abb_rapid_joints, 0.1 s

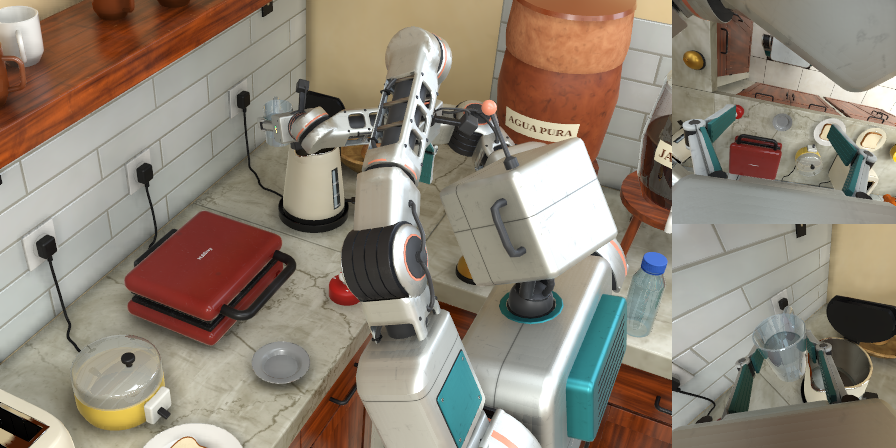R joints -53 145 72 80 75 -101 -63, 834 -423 294, 70 -60 -38, -65 -76 0, 65. L joints 165 2 -92 66 -88 147 -163, 343 -21 461, 0 0 -100, 0 100 0, 144. Torso joints 193. Camera -82 1086 1262, 36 -73 -58, -89 -46 2
T_ROB_R: MoveAbsJ [-52.5,145.5,72.4,79.8,75.3,-101.0,-63.1], vmax, fine, tool0;
T_ROB_R: g_MoveTo 64.7;
T_ROB_L: MoveAbsJ [165.3,1.6,-92.0,65.7,-87.9,146.7,-163.1], vmax, fine, tool0;
T_ROB_L: g_MoveTo 144.0;
Set_torso [192.7];

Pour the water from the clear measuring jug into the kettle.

T_ROB_R: MoveAbsJ [-53.1,145.1,72.0,78.8,73.4,-98.5,-64.6], vmax, fine, tool0;
T_ROB_R: g_MoveTo 52.1;
T_ROB_L: MoveAbsJ [165.2,1.6,-92.0,65.7,-87.9,146.6,-163.0], vmax, fine, tool0;
